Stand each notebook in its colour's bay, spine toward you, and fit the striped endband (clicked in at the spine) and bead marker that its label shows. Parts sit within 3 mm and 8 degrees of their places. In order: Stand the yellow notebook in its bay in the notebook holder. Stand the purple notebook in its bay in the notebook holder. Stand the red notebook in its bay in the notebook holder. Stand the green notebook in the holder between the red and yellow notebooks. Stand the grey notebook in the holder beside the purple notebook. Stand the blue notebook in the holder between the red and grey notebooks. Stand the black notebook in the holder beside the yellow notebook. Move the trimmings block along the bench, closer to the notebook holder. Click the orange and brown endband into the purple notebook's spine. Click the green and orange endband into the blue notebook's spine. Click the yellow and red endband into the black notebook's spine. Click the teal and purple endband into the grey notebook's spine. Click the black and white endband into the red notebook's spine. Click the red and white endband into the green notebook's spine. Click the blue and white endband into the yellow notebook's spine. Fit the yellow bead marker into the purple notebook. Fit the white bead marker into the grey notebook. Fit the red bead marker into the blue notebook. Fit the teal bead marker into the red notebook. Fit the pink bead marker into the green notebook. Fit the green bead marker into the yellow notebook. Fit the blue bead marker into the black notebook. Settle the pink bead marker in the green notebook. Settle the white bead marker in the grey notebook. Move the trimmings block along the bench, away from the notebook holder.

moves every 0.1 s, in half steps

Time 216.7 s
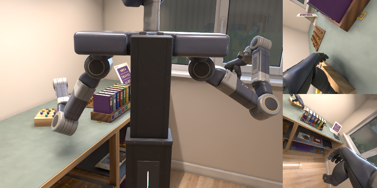C516 R618568578500599514440489579050t515514624i521579625m504579625r487580622l473582609e629578504 L390629612457590505467489406096t517521618i521386619m504386620r487385617l472388597e422605518

L504500499
L501492499
L501484499t507496501
L501474499t503497501
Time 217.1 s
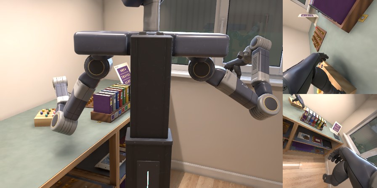C516 R618568578500599514440489579050t515514624i521579625m504579625r487580622l473582609e629578504 L390627613458591505467490406096t526517619i521386619m504386620r487385617l472388597e421605518

L500464497503498500500t495500500
L497454497504488499500t491503499
L497448497503476497500t490503499
L494462494503468497500
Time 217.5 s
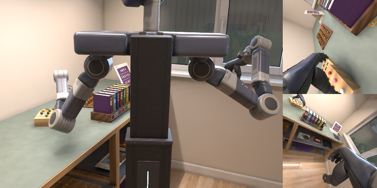C516 R618568578500599514440489579050t515514624i521579625m504579625r487580622l473582609e629578504 L390617612459591502479492403096t517519619i521386619m504386620r487385617l472388597e419603520

L493480493504464499500
L493490493506462497500
L493494493506462497500
L493496493506464497500e506504508
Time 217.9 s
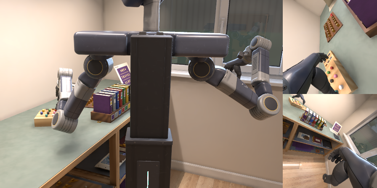C516 R618568578500599514440489579050t515514624i521579625m504579625r487580622l473582609e629578504 L389615610461592494507496400096t515520619i521386619m504386620r487385617l472388597e421604522

L493498493504464496500e503502508
L491498492503462497500e504502513
L491498492504462499500e506502514
L491498492506462497500e503502514
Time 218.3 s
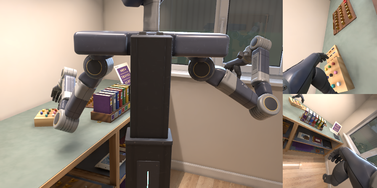C516 R618568578500599514440489579050t515514624i521579625m504579625r487580622l473582609e629578504 L387615609466593486535499406096t515520619i521386619m504386620r487385617l472388597e422605525

L491498492506462497500e502500516
L491498492503464497500
L493498493503464497500
L491496492506462497500
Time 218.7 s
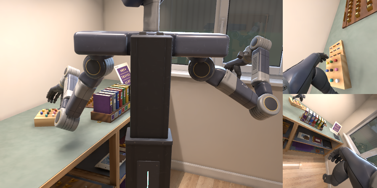C516 R618568578500599514440489579050t515514624i521579625m504579625r487580622l473582609e629578504 L386615607473594481560501420096t515520619i521386619m504386620r487385617l472388597e422605529

L491496492506462497500
L491498492504464499500
L491498492504464499500
L491498492504462496500
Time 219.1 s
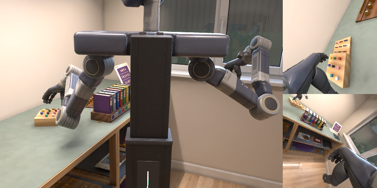C516 R618568578500599514440489579050t515514624i521579625m504579625r487580622l473582609e629578504 L384614606481596477580502440096t515520619i521386619m504386620r487385617l472388597e422604533

L491498492504462496500
L490498490506464497500e490488518
L490498490506464497500
L490498490503462497500
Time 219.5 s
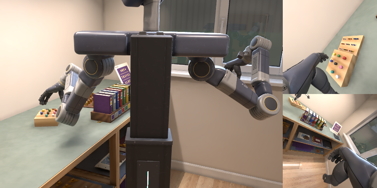C516 R618568578500599514440489579050t515514624i521579625m504579625r487580622l473582609e629578504 L382614604490597477594501465096t515520619i521386619m504386620r487385617l472388597e420602537

L491498492503462497500
L493498490506464497500
L493496490506464497500
L491496489503464497500
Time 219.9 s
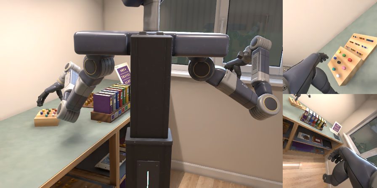C516 R618568578500599514440489579050t515514624i521579625m504579625r487580622l473582609e629578504 L381613602499598478600500493096t515520619i521386619m504386620r487385617l472388597e420600542

L491498492503466497500
L493498493504472499500
L494498494504480499500e511500517
L497498494501490499500e513504513
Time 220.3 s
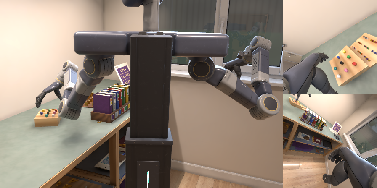C516 R618568578500599514440489579050t515514624i521579625m504579625r487580622l473582609e629578504 L380613601504598481599498512096t515520619i521386619m504386620r487385617l472388597e420599547

hold
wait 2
Lm500501501
Lt500499501i498502502m500519502r500509502l500501501
Lt500495503i496505503m501549491r500540500l501521510
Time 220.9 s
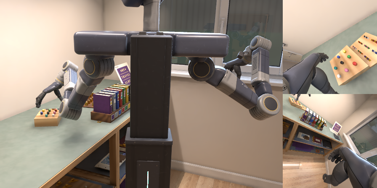C516 R618568578500599514440489579050t515514624i521579625m504579625r487580622l473582609e629578504 L380613601504598481599498513096t515520619i520386620m504390622r487387618l472388597e421599547

Lt500494504i495507504m502562468r502566478l505555504
Lt500492504i496507503m502549455r503562454l507569476
Lt500496502m502523465r500534451l505549454
Lm501506483r500510473l502519460
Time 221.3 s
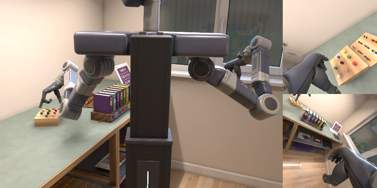C516 R618568578500599514440489579050t515514624i521579625m504579625r487580622l473582609e629578504 L380613601504598481599498513073t515512623i515394623m506455581r489459578l478460580e421599547

Lm500501494l500501481
Lr501500498
Ll501500498
hold
Lr500500497
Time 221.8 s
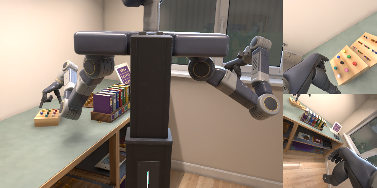C516 R618568578500599514440489579050t515514624i521579625m504579625r487580622l473582609e629578504 L380613601504598481599498513072t515512623i515395624m506456575r490460567l479461560e421599547

Lr500500498
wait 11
Le510504507
Le528510517
Le543514522
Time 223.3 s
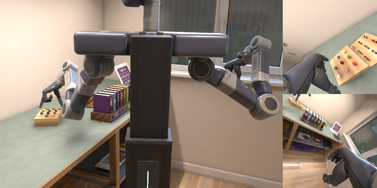C516 R618568578500599514440489579050t515514624i521579625m504579625r487580622l473582609e629578504 L380613601504598481599498513072t515512623i515395624m506456575r490460567l479461560e424600549

Le545514525
Le545510525
Le545508525
Le546504528
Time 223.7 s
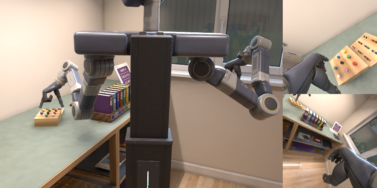C516 R618568578500599514440489579050t515514624i521579625m504579625r487580622l473582609e629578504 L380613601504598481599498512072t515512623i515395624m506456575r490460567l479461560e434602554

Le546502528
Le544498526
Le544496526
Le544494529
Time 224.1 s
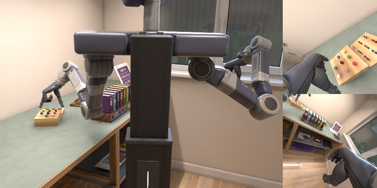C516 R618568578500599514440489579050t515514624i521579625m504579625r487580622l473582609e629578504 L380613601504598481599498512072t515512623i515395624m506456575r490460567l479461560e444602560

L497500497e544492529
Le544488529
Le546484531
L500500497499498501500e547480532
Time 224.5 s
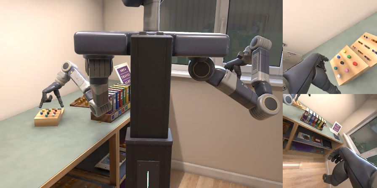C516 R618568578500599514440489579050t515514624i521579625m504579625r487580622l473582609e629578504 L380613601504598481599498512072t515512623i515395624m506456575r490460567l479461560e454600566

Le546476534
L500500497500500500500e546472534
Le544468535
Le543462534
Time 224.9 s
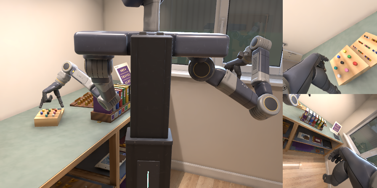C516 R618568578500599514440489579050t515514624i521579625m504579625r487580622l473582609e629578504 L380613601504598481599498513072t515512623i515395624m506456575r490460567l479461560e463594574

Le541456535
Le540452536
Le537446536
Le534440534
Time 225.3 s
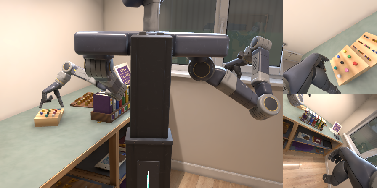C516 R618568578500599514440489579050t515514624i521579625m504579625r487580622l473582609e629578504 L380613601504598481599498513072t515512623i515395624m506456575r490460567l479461560e472583582

Le530436532
L499500496e526434531
L499500496e519436527
Le510458515
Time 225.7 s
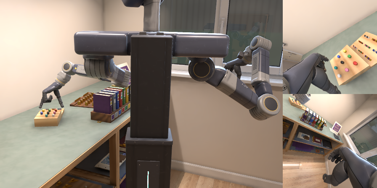C516 R618568578500599514440489579050t515514624i521579625m504579625r487580622l473582609e629578504 L380613601504598481599498513072t515512623i515395624m506456575r490460567l479461560e478569588

hold
L499500499
hold
hold
L496500504t500494502i500505502
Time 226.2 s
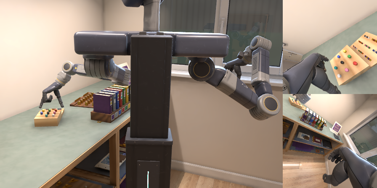C516 R618568578500599514440489579050t515514624i521579625m504579625r487580622l473582609e629578503 L380613601504598481599499513072t515512623i515395624m506456575r490460567l479461560e478567589

L492500511t500488502i500511502
L489500514503500500500i500511501
L487500516t500489500i500512497
L486500517504500501500t500492495i500510491
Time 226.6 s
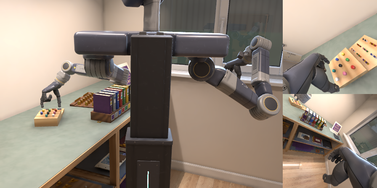C516 R618568578500599514440489579050t515514624i521579625m504579625r487580622l473582609e629578503 L378613605504598482599498513050t515498625i515410624m506456575r490460567l479461560e476567590

L486500517t500491491i501513483
L485498521504500501500t500489484i501511485
L482498527506500500500t500491486i501510491
L480500528506500500500t501489490i501510498
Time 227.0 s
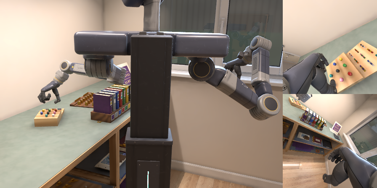C516 R618568578500599514440489579050t515514624i521579625m504579625r487580622l473582609e629578503 L374613611503599486599499513029t516485609i516425608m506456575r490460567l479461560e472566591

L480500528504500501500t502489496i501505500e480490506
L480500528504500501500t502490499i501505500
L480500528507500501500t500499499i500502499m500500499r500500499
L480500528t500496498i501507497m500500497r500500497l500499498
